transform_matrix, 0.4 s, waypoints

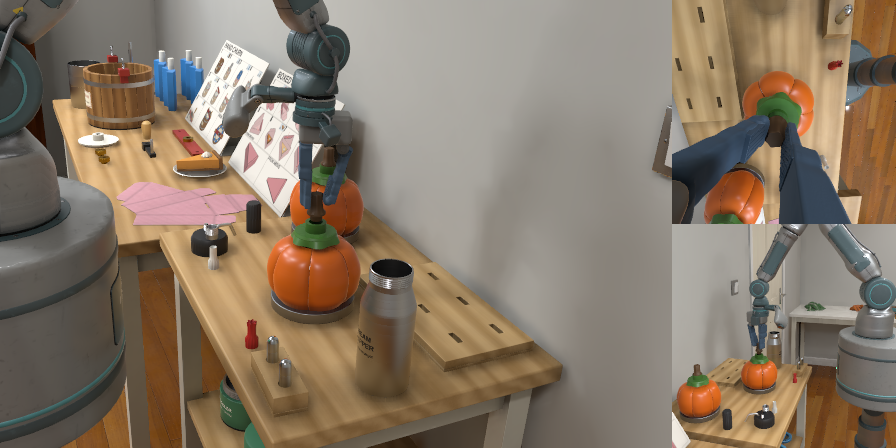R 492 115 199, -1 0 -100, -96 28 1, 20. Base. Camera 129 -902 622, 34 85 -40, 93 -35 5
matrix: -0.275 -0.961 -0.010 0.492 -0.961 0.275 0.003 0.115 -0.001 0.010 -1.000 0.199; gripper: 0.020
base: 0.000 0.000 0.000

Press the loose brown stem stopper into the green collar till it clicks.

matrix: -0.276 -0.961 -0.010 0.492 -0.961 0.276 0.003 0.115 0.000 0.010 -1.000 0.189; gripper: 0.000
